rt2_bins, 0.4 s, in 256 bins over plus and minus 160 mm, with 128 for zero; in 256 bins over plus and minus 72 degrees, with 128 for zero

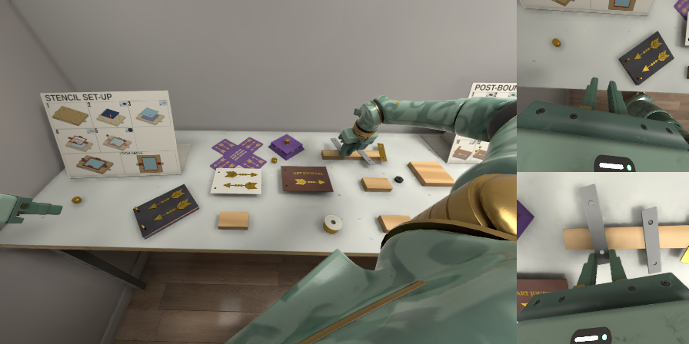R 390 -643 51, 21 -10 -97, -41 -91 0, 22. L 583 221 170, 34 -33 -88, -70 -71 0, 19. Base. Head -34 47. Camera 127 -45 538, 56 -38 -73, -57 -83 0

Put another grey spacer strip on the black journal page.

0 137 185 146 128 128 133 254 128 128 128 128 128 128 210 128 128 128 128 128
